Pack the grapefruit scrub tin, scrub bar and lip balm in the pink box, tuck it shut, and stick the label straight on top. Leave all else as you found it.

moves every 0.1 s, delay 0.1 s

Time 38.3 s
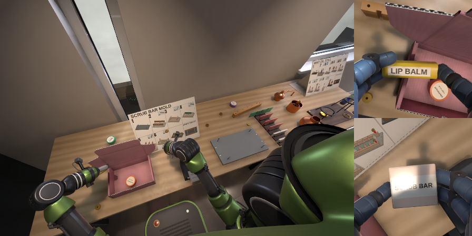C552 R498674330508593536598500479045t500470644i512532646m488532647e562655244 L405669298485590541586491550054t500536645i512472646m488458646e457656214

Rt500532488 B487517500
B477528501
B470537501
B464544501
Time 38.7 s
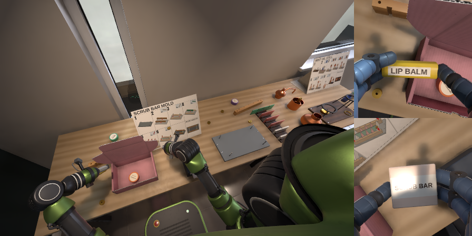C552 R498675328507593536598500479045t500469644i512532646m488532647e562655244 L405668296485590541586492550054t500536645i512472646m488458646e457656214

B462547501
R500500500 B462546502
B466542502
B472535501
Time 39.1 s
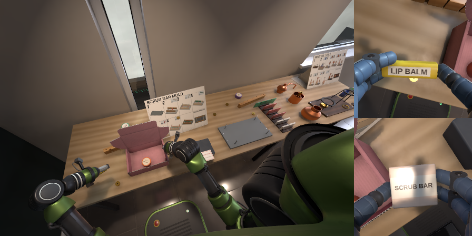C552 R499674330508593537598500479045t500469644i512532646m488532647e565655248 L406669298485590541586491550054t500536645i512472646m488458646e459656218

B481524500
B490512500
hold
L503500504499500501500
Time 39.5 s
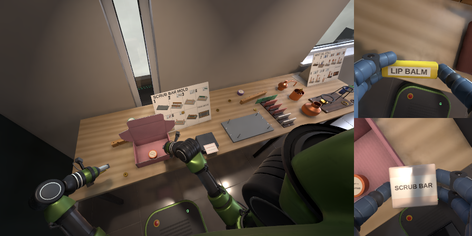C552 R499674331508593537598500479045t500469644i512532646m488532647e564655246 L406669299485590542586491550054t500536645i512472646m488458646e458656216

hold
hold
hold
hold
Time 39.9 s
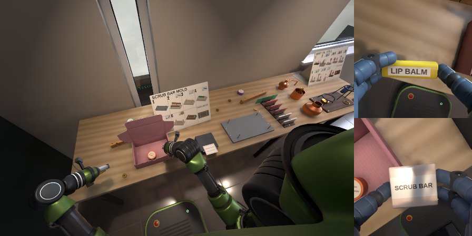C552 R498675329508593536598500479045t500469644i512532646m488532647e562655244 L405669298485590541586492550054t500536645i512472646m488458646e456656213

hold
hold
R498500501
R484502507500501498500
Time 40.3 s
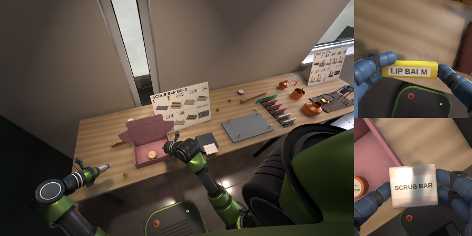C552 R498674330508593536598500479045t500469644i512532646m488532647e562655244 L405669298485590541586492550054t500536645i512472646m488458646e457656214

R467504515500502497500
R450507524500502496500t500532489m500470489
R441511531499502497500
R442517539500500499500
